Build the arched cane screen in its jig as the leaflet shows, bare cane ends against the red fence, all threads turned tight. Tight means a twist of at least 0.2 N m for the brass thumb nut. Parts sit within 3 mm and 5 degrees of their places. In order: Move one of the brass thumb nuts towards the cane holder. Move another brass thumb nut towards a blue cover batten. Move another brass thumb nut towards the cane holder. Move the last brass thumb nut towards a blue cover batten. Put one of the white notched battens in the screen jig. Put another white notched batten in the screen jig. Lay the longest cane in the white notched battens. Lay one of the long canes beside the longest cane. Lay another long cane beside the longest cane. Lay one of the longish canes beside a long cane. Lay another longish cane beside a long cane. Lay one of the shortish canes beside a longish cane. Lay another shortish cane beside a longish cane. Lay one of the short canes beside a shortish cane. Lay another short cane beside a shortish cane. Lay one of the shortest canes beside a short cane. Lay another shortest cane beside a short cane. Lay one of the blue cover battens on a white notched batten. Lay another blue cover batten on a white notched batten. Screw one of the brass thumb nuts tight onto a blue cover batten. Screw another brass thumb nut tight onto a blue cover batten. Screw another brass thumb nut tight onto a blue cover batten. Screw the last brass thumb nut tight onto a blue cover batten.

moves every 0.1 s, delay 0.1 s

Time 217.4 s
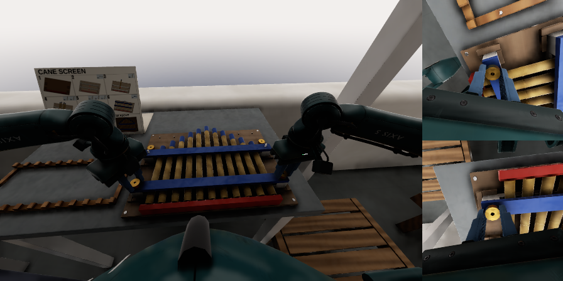C542 R555591315500600500400500501025e622543282 L446591307500600500564500577026e378532274 E496542

R500500500499559500500 L500501500500561499500
R500500500499560500500 L500500500500561500500
R500500500499560500500 L500501500500561500500e500499500
R500500500499559499500 L500501500500561499500
R500500500499559499500 L500501500500561500500
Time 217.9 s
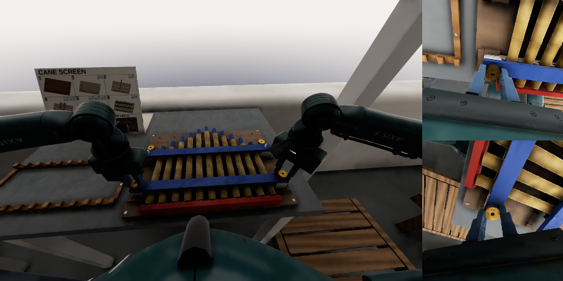C542 R555592315500600500454500589025e622544282 L446591307500600500597500477026e378532274 E496542

R500500500499559500500e501497499 L500501500500561500500
R500500500500559500500 L500501500500561500500
R500500500499559499500 L500501500500561500500e500500500
R500500500499560499500 L500501500499561500500
R500500500499560500500 L500501500499561500500
